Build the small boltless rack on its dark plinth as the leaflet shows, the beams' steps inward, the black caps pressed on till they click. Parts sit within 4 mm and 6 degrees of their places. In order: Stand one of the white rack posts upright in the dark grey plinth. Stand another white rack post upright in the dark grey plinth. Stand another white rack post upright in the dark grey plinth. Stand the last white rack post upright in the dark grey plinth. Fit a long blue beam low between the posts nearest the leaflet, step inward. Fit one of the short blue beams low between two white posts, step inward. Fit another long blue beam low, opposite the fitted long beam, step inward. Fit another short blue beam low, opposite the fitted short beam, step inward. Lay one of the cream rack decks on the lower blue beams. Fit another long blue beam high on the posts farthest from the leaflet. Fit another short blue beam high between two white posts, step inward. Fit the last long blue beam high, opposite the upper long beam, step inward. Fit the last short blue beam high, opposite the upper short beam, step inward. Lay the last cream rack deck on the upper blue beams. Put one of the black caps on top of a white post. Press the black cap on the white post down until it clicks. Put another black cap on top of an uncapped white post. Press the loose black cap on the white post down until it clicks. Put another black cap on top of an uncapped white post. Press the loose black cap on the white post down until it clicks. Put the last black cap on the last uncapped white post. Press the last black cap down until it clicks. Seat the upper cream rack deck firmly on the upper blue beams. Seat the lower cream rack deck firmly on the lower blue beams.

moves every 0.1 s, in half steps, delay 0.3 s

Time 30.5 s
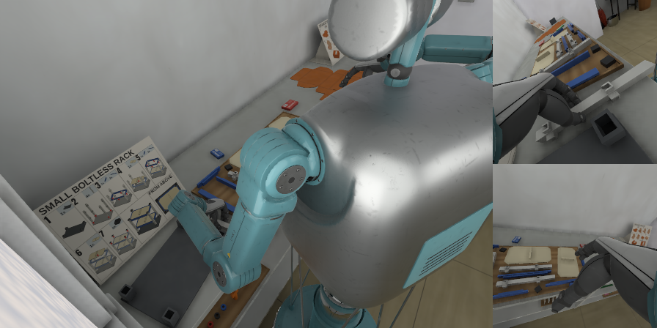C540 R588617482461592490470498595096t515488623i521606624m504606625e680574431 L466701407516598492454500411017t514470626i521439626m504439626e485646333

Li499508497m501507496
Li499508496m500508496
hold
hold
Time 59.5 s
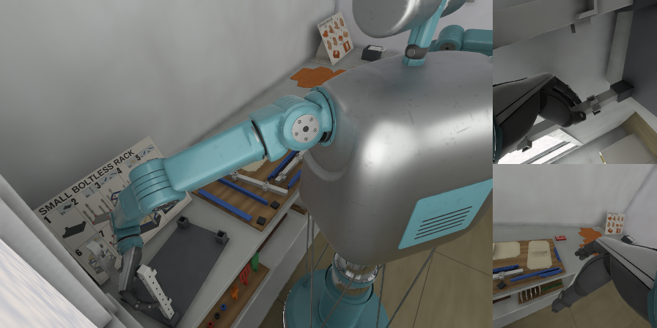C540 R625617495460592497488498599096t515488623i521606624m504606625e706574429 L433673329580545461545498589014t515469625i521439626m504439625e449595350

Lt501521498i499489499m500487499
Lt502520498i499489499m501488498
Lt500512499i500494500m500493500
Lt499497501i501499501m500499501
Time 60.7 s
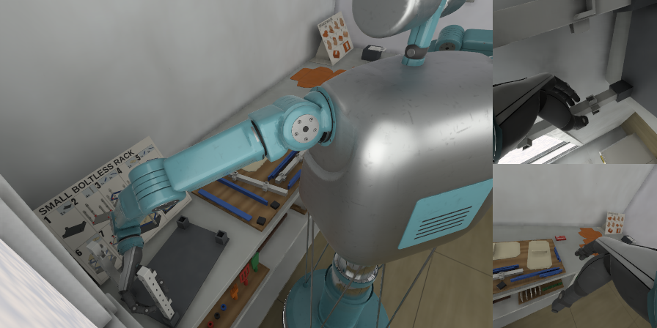C540 R625617495460592497488498599096t515488623i521606624m504606625e706574429 L433673329580545461545498589033t516477624i521429626m504428625e449595350

hold
hold
hold
hold
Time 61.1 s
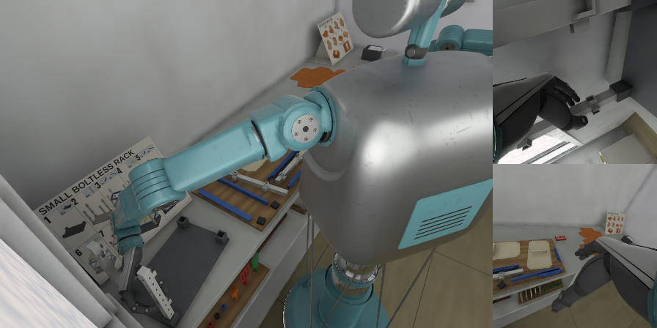C540 R625617495460592497488498599096t515488623i521606624m504606625e706574429 L433673329580545461545498589033t515477624i521429626m504428625e449595350

hold
hold
hold
hold
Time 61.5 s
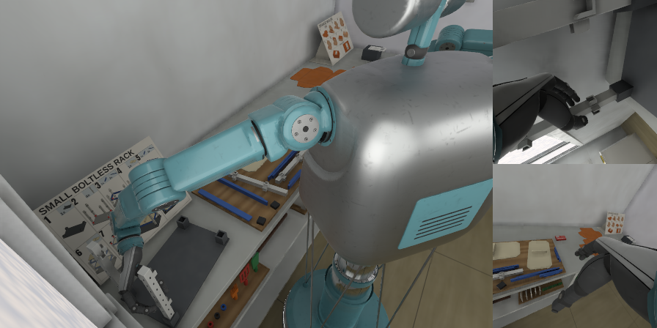C540 R625617495460592497488498599096t515488623i521606624m504606625e706574429 L433673329580545461545498589033t515477624i521429626m504428625e449595350

hold
hold
hold
hold
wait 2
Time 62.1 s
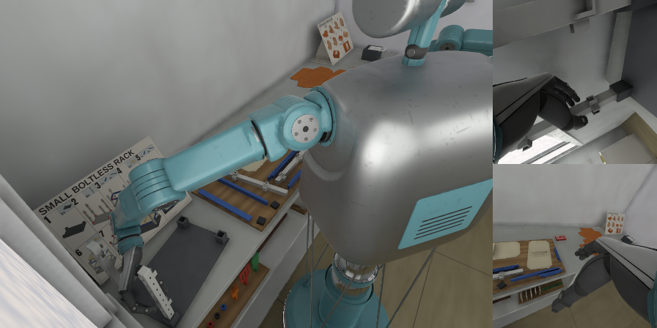C540 R625617495460592497488498599096t515488623i521606624m504606625e706574429 L433673329580545461545498589033t515477624i521429626m504428625e449595350

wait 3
L479492512502502499500t500501500
L465486523505504497500
L474488526512510489500
L495492521520516483500
L505498521525518480500
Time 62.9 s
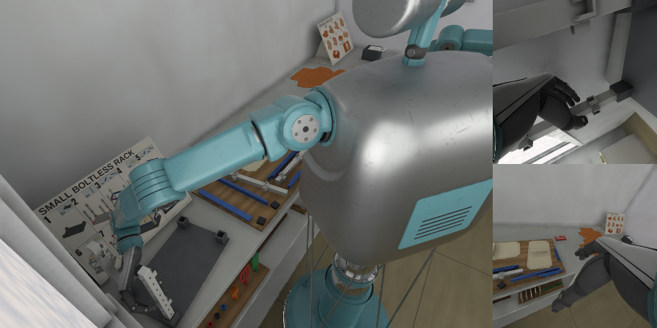C540 R625617495460592497488498599096t515488623i521606624m504606625e706574429 L430672330580545460546496589033t515477624i521429626m504428625e450596351

L509504520525518480500
L508516521527518479500
L506522523528520480500
L509524523526520482500
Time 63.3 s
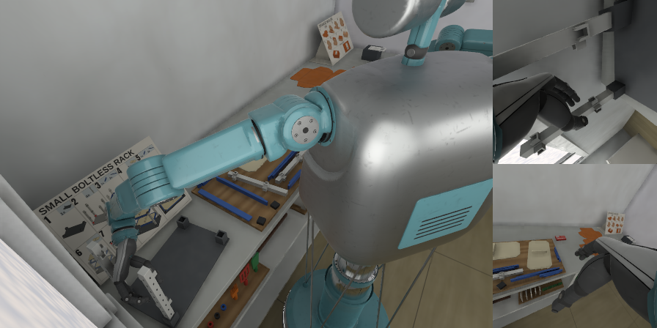C540 R625617495460592497488498599096t515488623i521606624m504606625e706574429 L430671335581541457555475580034t515477624i521429626m504428625e448592351

L510522527526520482500
L513518535526520482500
L517512542526522482500
L521506547526522482500
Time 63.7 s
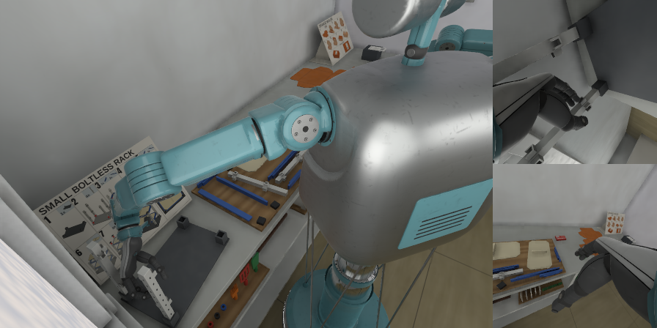C540 R625617495460592497488498599096t515488623i521606624m504606625e706574429 L431675339580538453560456567034t515477624i521429626m504428625e448591351

L522506548526522482500
L524506551524522483500
L526504555524522483500
L527502559527522483500
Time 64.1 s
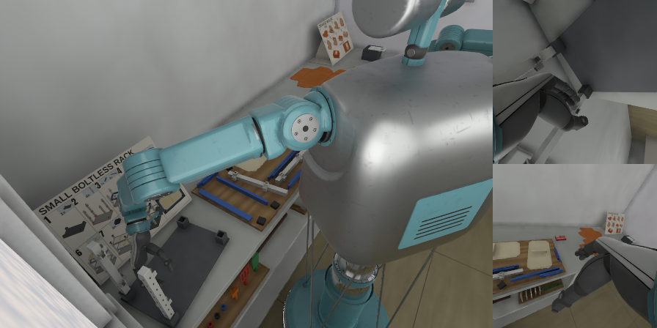C540 R625617495460592497488498599096t515488623i521606624m504606625e706574429 L434677348577537448562436546034t515477624i521429626m504428625e447588351

L528502561527522483500
L529502562526524484500
L531504564526524484500
L532502566527524486500
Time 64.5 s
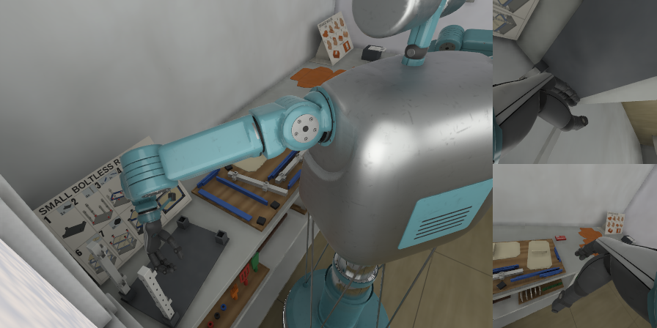C540 R625617495460592497488498599096t515488623i521606624m504606625e706574429 L441678361572538442558421520034t515477624i521429626m504428625e447586352

L533502567527524486500
L534500569525524487500
L535502571525524487500
L535500571526524489500
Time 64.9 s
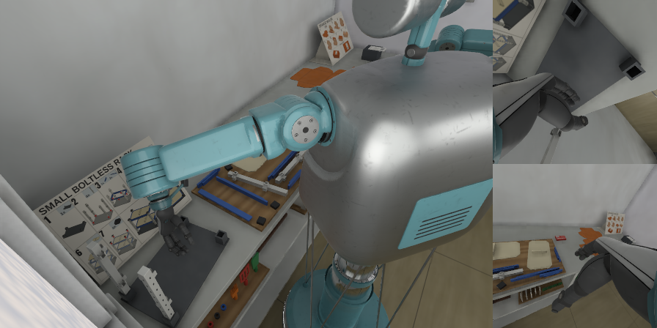C540 R625617495460592497488498599096t515488623i521606624m504606625e706574429 L446678373566542437552414497034t515477624i521429626m504428625e447588353

L536500572528526488500
L538500574528526488500
L538502574527524490500
L536502572526524492500
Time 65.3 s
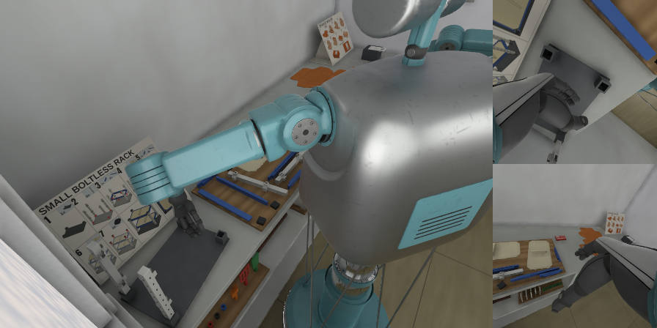C540 R625617495460592497488498599096t515488623i521606624m504606625e706574429 L453679388558548434541413472034t515477624i521429626m504428625e448594354

L538502571526526492500
L538502571527526490500
L538502571529526492500
L537502569529526492500
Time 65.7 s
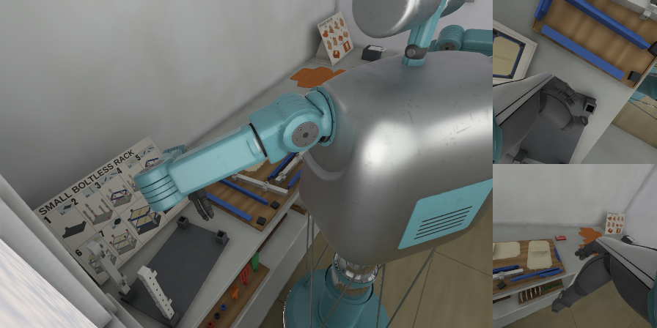C540 R625617495460592497488498599096t515488623i521606624m504606625e706574429 L460679403549557434528418449034t515477624i521429626m504428625e450603357

L539502568528526495500
L537502567528524495500
L537502567528524495500
L536504565529526496500
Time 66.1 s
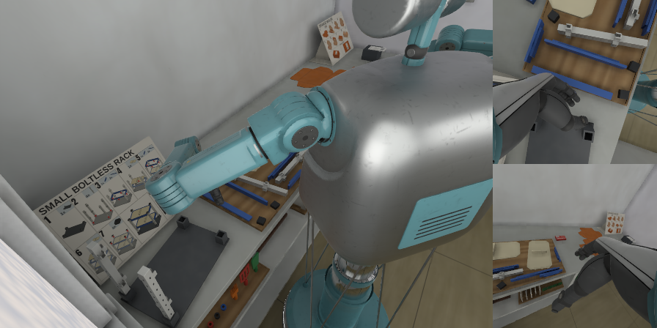C540 R625617495460592497488498599096t515488623i521606624m504606625e706574429 L468680418540568438511430430034t515477624i521429626m504428625e453610363

L536506561529526496500
L536504558529524496500
L535504556529524496500
L535500553530524498500
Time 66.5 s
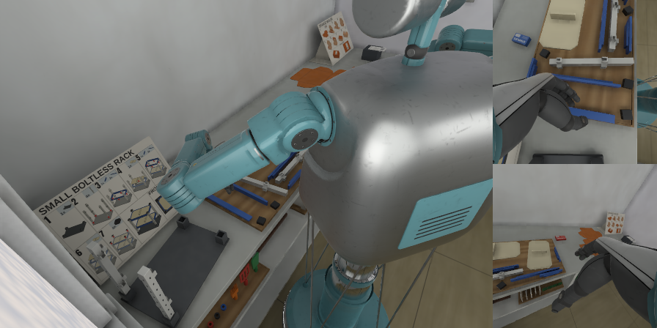C540 R625617495460592497488498599096t515488623i521606624m504606625e706574429 L476681433532579447495445416034t515477624i521429626m504428625e457616368

L536494551532524500500
L536490548530524501500
L534494545530524501500
L529506538530522501500
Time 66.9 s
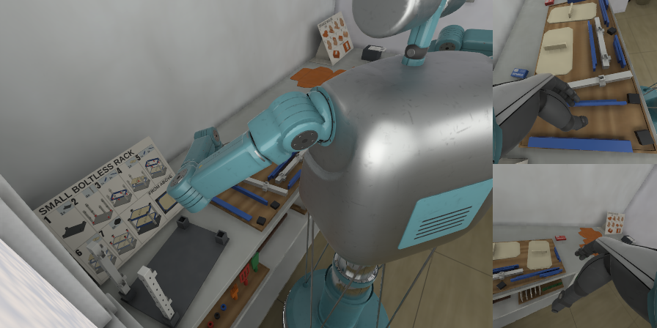C540 R625617495460592497488498599096t515488623i521606624m504606625e706574429 L483682445525588460478465409034t515477624i521429626m504428625e460621372

L525518531530522501500
L519526523527520500500
L514528520524516500500
L510522515517512500500
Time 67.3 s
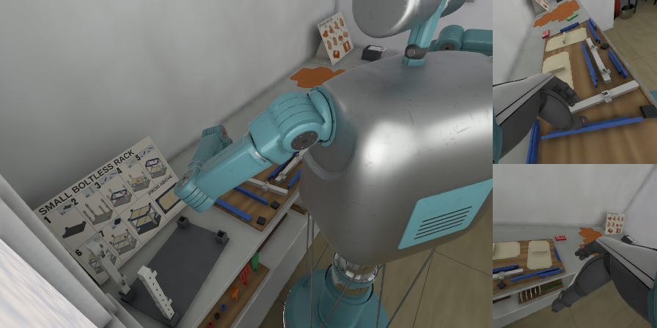C540 R625617495460592497488498599096t515488623i521606624m504606625e706574429 L489682454518595476463484409034t515477624i521429626m504428625e463624374

L507516510513508501500
L503510505
L503506500503502500500
hold
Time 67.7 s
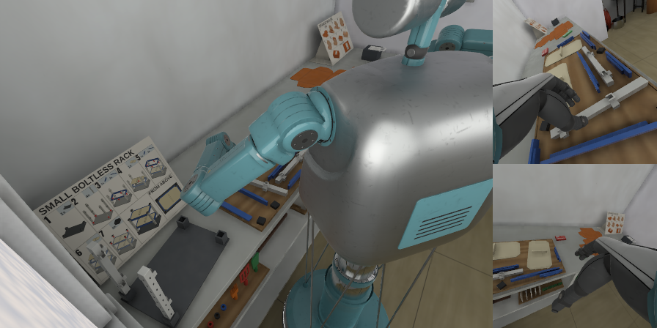C540 R625617495460592497488498599096t515488623i521606624m504606625e706574429 L492687459516598489453498412034t515477624i521429626m504428625e466627374

L500500500
hold
hold
L500516500
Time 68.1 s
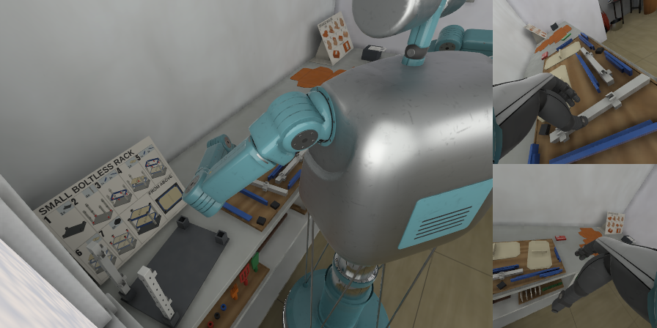C540 R625617495460592497488498599096t515488623i521606624m504606625e706574429 L492688459516598491451500413034t515477624i521429626m504428625e466628374

L503532500501500502500
L504542499
L502540499
L500532500
L500522500
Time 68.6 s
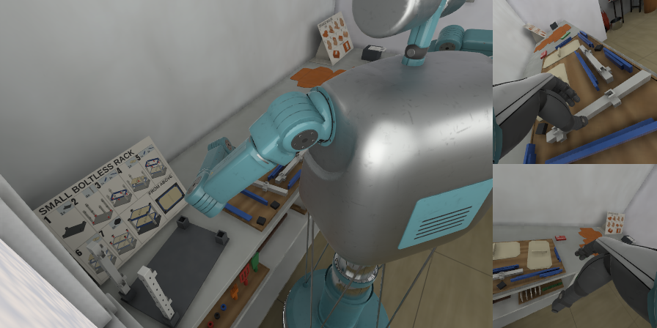C540 R625617495460592497488498599096t515488623i521606624m504606625e706574429 L493693459515599492451500413034t515477624i521429626m504428625e468629374

L501512502
L500506500
hold
hold
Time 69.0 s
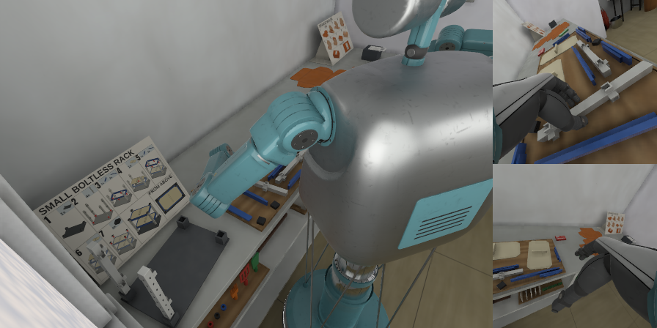C540 R625617495460592497488498599096t515488623i521606624m504606625e706574429 L493699459515599492451500413034t515477624i521429626m504428625e470631375

hold
Lt500488500i500510500m500511500
hold
Lt500490500i500509500
hold
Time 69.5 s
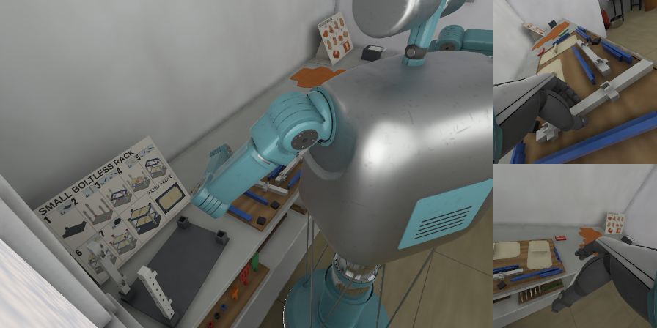C540 R625617495460592497488498599096t515488623i521606624m504606625e706574429 L493699459515599492451500413031t515476625i521430626m504430625e470631375

Lt501493499i500505499m500504500
Lt501490497i500506498m501506499
Lt502487497i500507498m501507499
Lt502485495i500508497m501508498
Lt502483494i500509497m500508497
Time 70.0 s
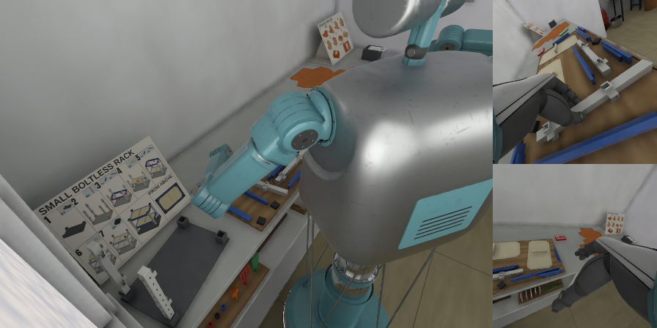C540 R625617495460592497488498599096t515488623i521606624m504606625e706574429 L493699459515599492451500413016t515469625i521438626m504438626e470631375

Lt501480493m500508496
hold
hold
L500476500502500499500
L499450498503500500500
